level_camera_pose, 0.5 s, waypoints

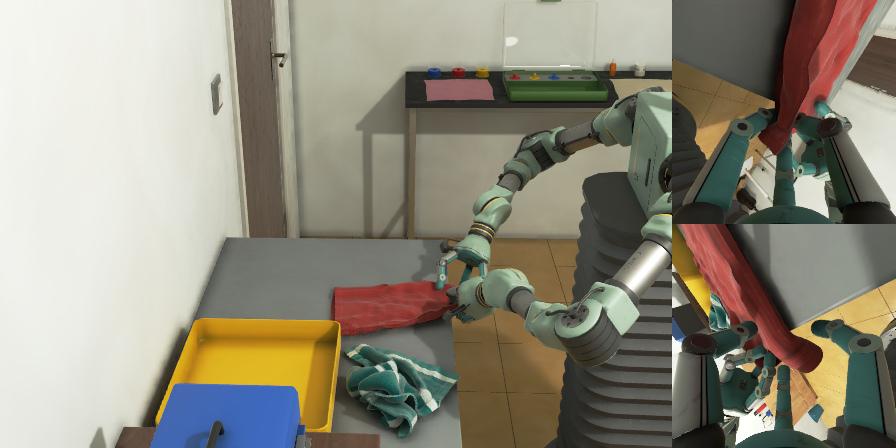R 258 1085 1785, -44 61 -66, 83 56 -4, 70, tips 0 -42 147, 38 21 147, -38 21 147. L 257 1076 1719, -29 62 73, -82 -55 14, 3, tips 0 9 148, 9 -5 149, -8 -4 148. Base. Camera 1891, -1 45 89, 100 2 0
R565771696456561434583556496070t500500500i500500500m500500500 L564769680471562573418445514003t500500500i500500500m500500500 B500500500

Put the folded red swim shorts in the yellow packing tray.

R565770697456561434583556496050t500511500i491495500m509495500 L564769680471562573418445514045t500469478i461522462m539521463
